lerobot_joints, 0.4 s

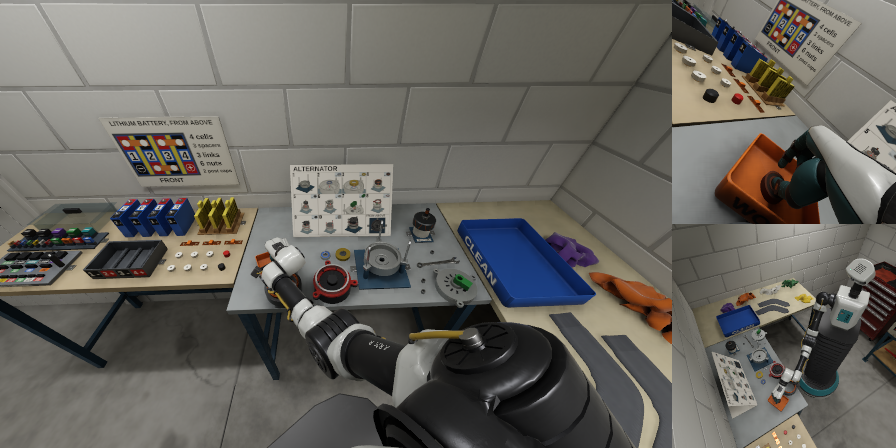R joints 33 -2 45 -15 -22 16, 678 -226 30, 34 -3 -94, 94 -8 34, 7, tips 15 31 124, 16 61 125, 6 45 63, -10 43 56, -22 42 52. Torso joints 443. Base. Head -37 41. Camera 60 -54 733, 60 -45 -66, -60 -80 0
{"j1.pos": 33.1, "j2.pos": -1.7, "j3.pos": 45.4, "j4.pos": -15.3, "j5.pos": -22.0, "j6.pos": 16.3, "grip.pos": 7, "thumb_x.pos": 14.6, "thumb_y.pos": 31.5, "thumb_z.pos": 124.0, "index_x.pos": 16.5, "index_y.pos": 61.0, "index_z.pos": 125.5, "middle_x.pos": 6.3, "middle_y.pos": 44.9, "middle_z.pos": 63.3, "ring_x.pos": -10.4, "ring_y.pos": 42.5, "ring_z.pos": 56.4, "little_x.pos": -22.3, "little_y.pos": 42.1, "little_z.pos": 51.6, "t1.pos": 442.6, "forward.pos": 0.0, "left.pos": 0.0, "turn_left.pos": 0.0, "pan.pos": -37.1, "tilt.pos": 41.4}

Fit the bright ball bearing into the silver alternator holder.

{"j1.pos": 32.1, "j2.pos": -1.5, "j3.pos": 51.5, "j4.pos": -11.7, "j5.pos": -27.3, "j6.pos": 12.4, "grip.pos": 10, "thumb_x.pos": 14.6, "thumb_y.pos": 25.2, "thumb_z.pos": 124.0, "index_x.pos": 15.1, "index_y.pos": 68.1, "index_z.pos": 125.5, "middle_x.pos": 6.3, "middle_y.pos": 42.8, "middle_z.pos": 68.0, "ring_x.pos": -10.4, "ring_y.pos": 41.6, "ring_z.pos": 61.3, "little_x.pos": -21.6, "little_y.pos": 39.8, "little_z.pos": 56.3, "t1.pos": 442.6, "forward.pos": 0.0, "left.pos": 0.0, "turn_left.pos": 0.0, "pan.pos": -37.1, "tilt.pos": 41.3}
